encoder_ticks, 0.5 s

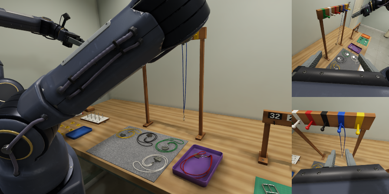R joints 38 43 88 79 108 -59 15, 633 -159 472, 72 34 -61, 43 -90 0, 28. L joints 3 -12 -12 104 40 62 99, 423 230 488, 57 -67 -47, -75 -66 3, 110. Torso joints 574. Base. Camera 20 -593 444, 66 70 -26, 72 -70 -7
2479,2542,3047,2944,3274,1376,2221,28,2080,1915,1912,3231,2505,2757,3171,110,574,0,0,2048

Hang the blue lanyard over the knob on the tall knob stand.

2611,2474,3149,3052,3331,1374,2250,28,2080,1917,1912,3230,2505,2756,3171,110,574,0,0,2048
